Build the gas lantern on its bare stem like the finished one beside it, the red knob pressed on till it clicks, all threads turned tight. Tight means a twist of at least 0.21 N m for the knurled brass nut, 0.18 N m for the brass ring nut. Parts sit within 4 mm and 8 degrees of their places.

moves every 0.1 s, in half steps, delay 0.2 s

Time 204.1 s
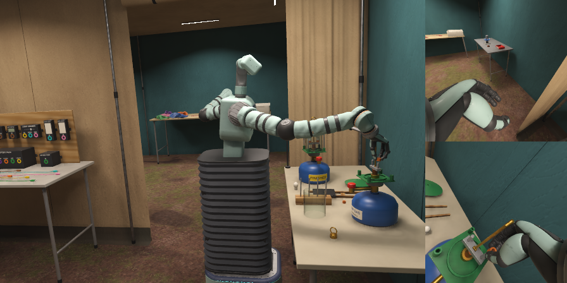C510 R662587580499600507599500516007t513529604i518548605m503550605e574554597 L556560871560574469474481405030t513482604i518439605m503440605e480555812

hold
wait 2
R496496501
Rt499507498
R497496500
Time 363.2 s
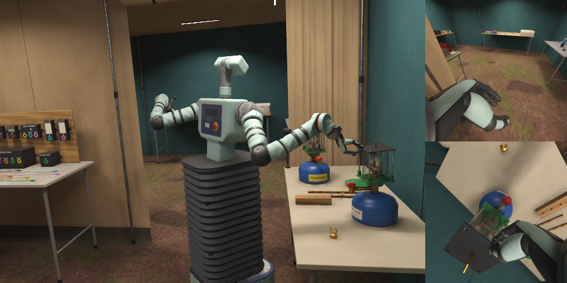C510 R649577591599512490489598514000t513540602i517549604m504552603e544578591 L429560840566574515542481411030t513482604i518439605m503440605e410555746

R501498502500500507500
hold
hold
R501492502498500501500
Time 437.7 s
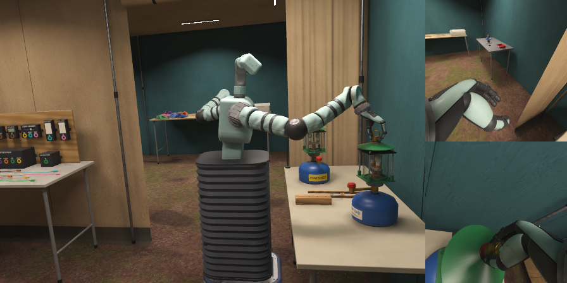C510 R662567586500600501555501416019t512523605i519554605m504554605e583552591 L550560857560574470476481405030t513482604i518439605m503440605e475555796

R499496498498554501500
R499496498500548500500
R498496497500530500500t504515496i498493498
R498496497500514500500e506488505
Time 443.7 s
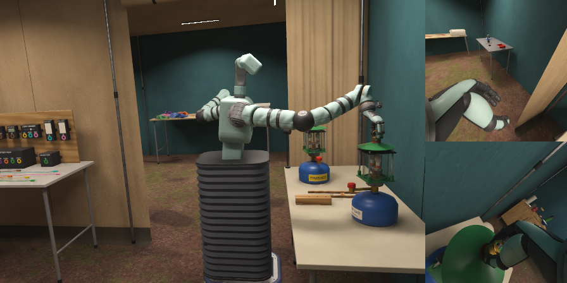C510 R662567586499600501506501400019t512523605i518554605m503555605e591546599 L550560857560574470476481405030t513482604i518439605m503440605e475555796

Rt502511497i499495499m500497499
R499496498499496498500t501504500i500498500m500499500
R497496500499476498500t500499500i500501500m500501500
R497498500502450499500t500499500i500501500m500501500
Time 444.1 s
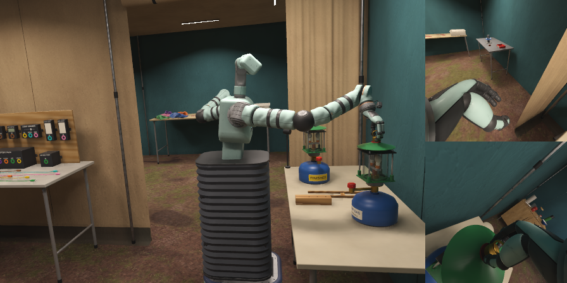C510 R662567586499600500507500400020t512522605i518555605m503555605e591546599 L550560857560574470476481405030t513482604i518439605m503440605e475555796

R497498500503422500500t500498500i500502500m500502500
R497498500503400500500t500498500i500502500m500503500
R497496500502388499500t500495500i500505500m500505500
R497496500500386497500t500497500i500504500
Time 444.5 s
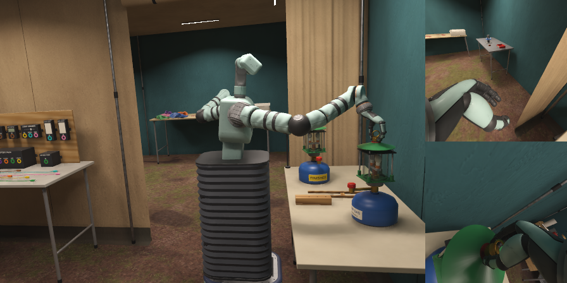C510 R662567586499600501558502419024t513520605i518557605m503557606e582551589 L550560857560574470476481405030t513482604i518439605m503440605e475555796

R497496500502386499500t500498499i500502500
R497496500502388499500t500500499
R497496500503388498500
R499496498503392498500
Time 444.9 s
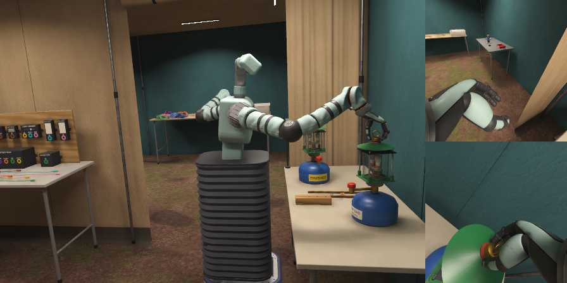C510 R662567586498600500600501492031t512517605i518561605m503561606e574554583 L550560857560574470476481405030t513482604i518439605m503440605e475555796

R500496500502412499500
R500498503499436498500
R498498501499466498500
R497496500500490500500
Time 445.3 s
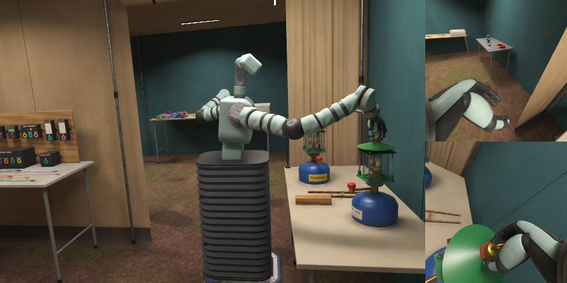C510 R662567586499600501583500556031t513517604i518560605m503561606e580551588 L550560857560574470476481405030t513482604i518439605m503440605e475555796

R496496501500498500500
hold
Rt500503500i500497500m500497500
Rt500505500i500494500m500494500
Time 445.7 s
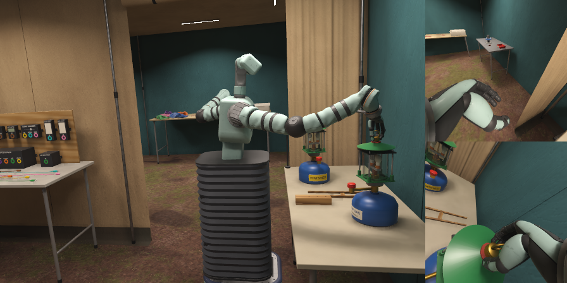C510 R662567586500600501580500560031t513517604i518560605m503561606e581550588 L550560857560574470476481405030t513482604i518439605m503440605e475555796

hold
Rt500504500i500494500m500494500
Rt500504500i500499500m500494500
Rt500502499i500497499m500499499
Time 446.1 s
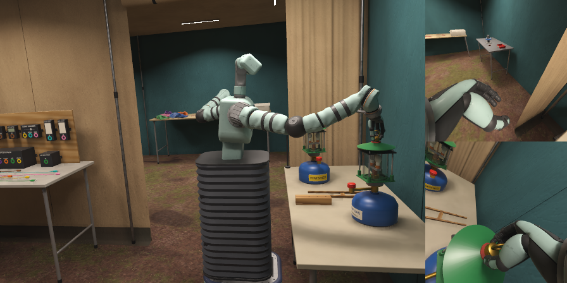C510 R662567586500600501580500560021t513522605i518556606m503555606e581550588 L550560857560574470476481405030t513482604i518439605m503440605e475555796

Rt501507498i499494498m500498498
Rt501508498i499493498
R497496500500504500500
R499496498500524500500t500508498i500493498m501497499
R499496498500544500500
R497496500500554500500
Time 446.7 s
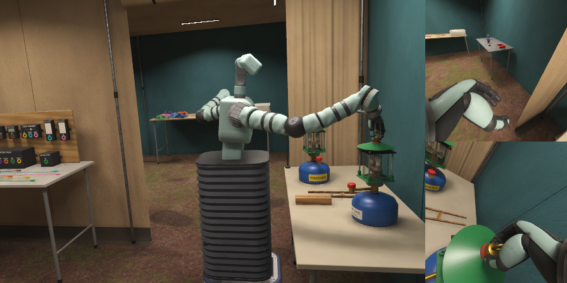C510 R662567586499600501585500553020t513523604i518555605m503555605e579551587 L550560857560574470476481405030t513482604i518439605m503440605e475555796

R499496498500556500500t501509498i499492498m500497499
R499496498500556500500t502511498m500496499
R499496498500556500500t502511497i499491498e488506494
R499496498500556500500
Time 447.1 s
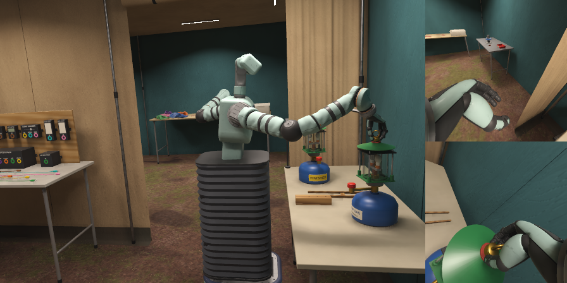C510 R662567586499600501599500514019t512523604i518555605m503554605e574553583 L550560857560574470476481405030t513482604i518439605m503440605e475555796

R500496500500556500500i499491497
R500498500500556500500
R499496498500556500500
R499496498500556500500
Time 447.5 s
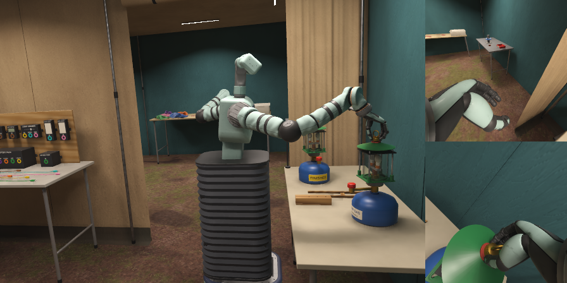C510 R662567586500600501596501471019t512522604i518554605m503554605e573553583 L550560857560574470476481405030t513482604i518439605m503440605e475555796

R499496498500556500500
R499496498500554500500
R499496498500556500500
R499496498500556500500
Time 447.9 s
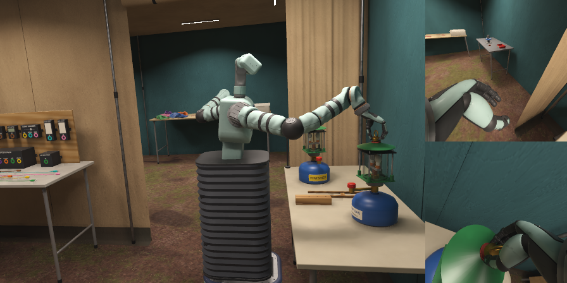C510 R662567586500600501575501434019t512522604i518554605m503554605e577551585 L550560857560574470476481405030t513482604i518439605m503440605e475555796

R499496498500556500500
R499496498500556500500t503513497i499493498
R499496498498556501500
R499496498498554501500
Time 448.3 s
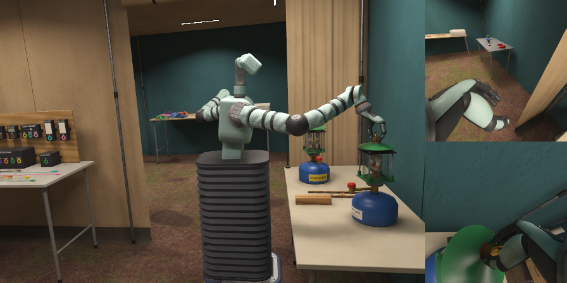C510 R662567586500600501541501409019t512522604i518553605m503553605e584548591 L550560857560574470476481405030t513482604i518439605m503440605e475555796

R499496498500548500500
R499496498500532500500
R497496500499514498500
hold
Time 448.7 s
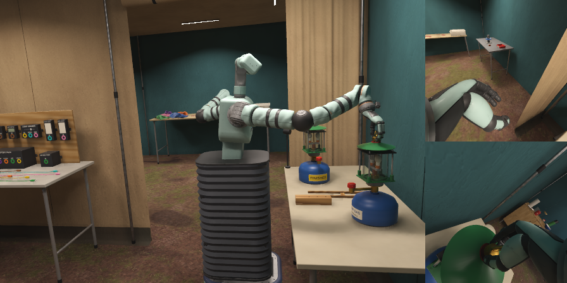C510 R662567586499600501508501400019t512522604i518554605m503554605e590545598 L550560857560574470476481405030t513482604i518439605m503440605e475555796

hold
R499496498
hold
hold
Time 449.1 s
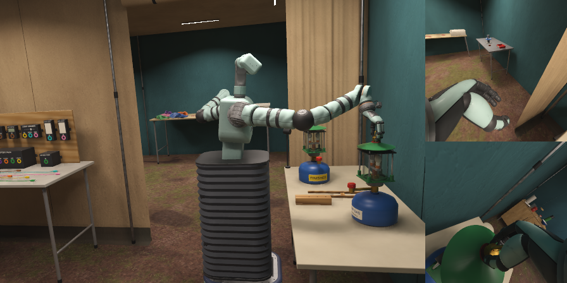C510 R662567586500600500506500400019t512522604i518554605m503554605e590545598 L550560857560574470476481405030t513482604i518439605m503440605e475555796

Rt502510498i500495499m500498500
R499496498500496500500t501503500i500498500m500499500
R499496498500476500500t500499500i500501500m500501500
R497498500500450500500t500499500i500501500
R497498500503422500500t500498500i500502500m500502500
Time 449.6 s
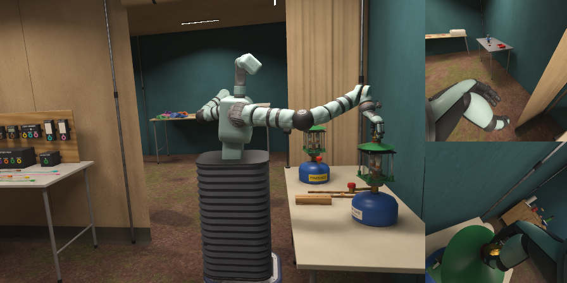C510 R662567586500600500510500401020t512521605i518554606m503554606e589546597 L550560857560574470476481405030t513482604i518439605m503440605e475555796

R497498500503400500500t500498500i500502500m500503500
R497496500502390499500t500496500i500504500m500504500
R496496501502388499500t500498500m500504500
R496496501502388499500
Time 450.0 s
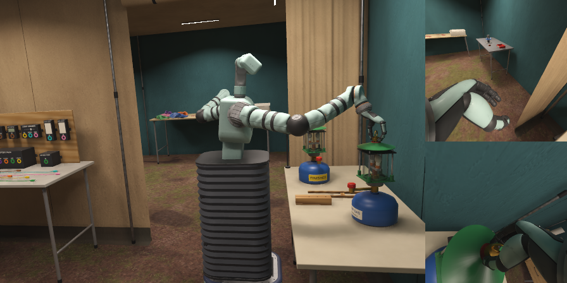C510 R662567586499600501567501426025t513519605i518557606m503557606e578551586 L550560857560574470476481405030t513482604i518439605m503440605e475555796

R497496500502388499500
R499498498503388498500i500501500
R500498500503392498500
R500498500502412499500t500501500
